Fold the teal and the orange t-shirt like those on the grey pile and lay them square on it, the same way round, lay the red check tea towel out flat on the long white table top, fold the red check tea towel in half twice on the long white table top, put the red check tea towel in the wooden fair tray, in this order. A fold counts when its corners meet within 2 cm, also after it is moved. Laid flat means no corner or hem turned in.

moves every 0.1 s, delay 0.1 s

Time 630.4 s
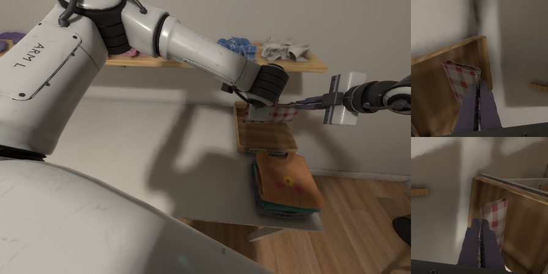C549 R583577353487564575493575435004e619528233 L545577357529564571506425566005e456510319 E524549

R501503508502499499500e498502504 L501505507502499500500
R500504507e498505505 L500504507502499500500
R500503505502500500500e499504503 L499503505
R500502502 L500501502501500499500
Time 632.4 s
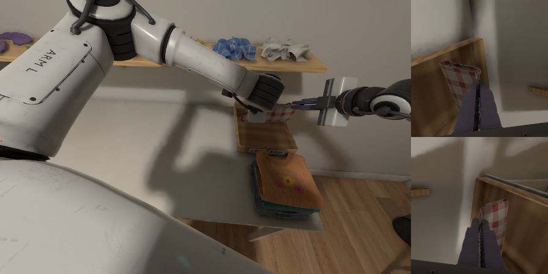C549 R583580357486561578494578437004e618529235 L546580360528561574505422563005e457512320 E524549

R501504506501499500500 L500504506
R501506508502499500500 L501506508502500500500
R501506508503500499500 L501506508502500500500
R500507508 L501507508502500500500
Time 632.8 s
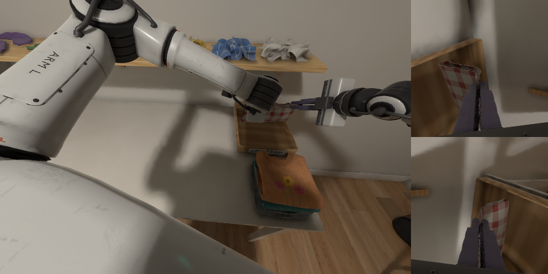C549 R583582359485561578495579438004e618531236 L546581363528560575505421561005e458514320 E524549

R501508508502500500500 L501508508503500500500
R501509508503500500500 L501509507503500499500
R501510507503500500500 L500510506503500499500
R501511505502500500500 L500511505
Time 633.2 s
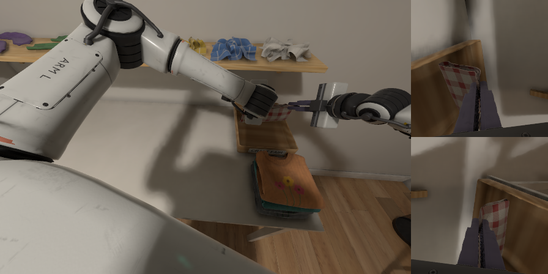C549 R583585363486558580495581441004e617534238 L546585366528557577505419559005e459516321 E524549

R500512503 L500512504
R500513502 L500512503
R500512502 L500513501499500500500
R500512498496501500500 L500513498497500501500
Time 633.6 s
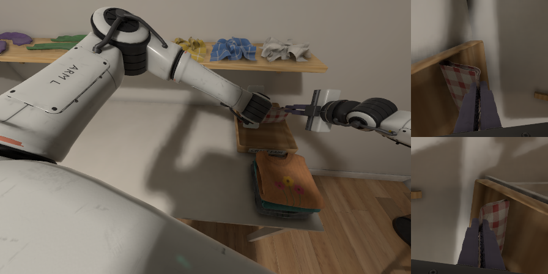C549 R584590365486556581495582443004e616537239 L546590368528556578505418557005e460520321 E524549

R500512493493500500500 L499511494494500501500
R499510488492500500500 L499509488492500500500
R499510485492500501500 L498510485491500500500
R499510485491500501500 L499511484491500501500e499499500
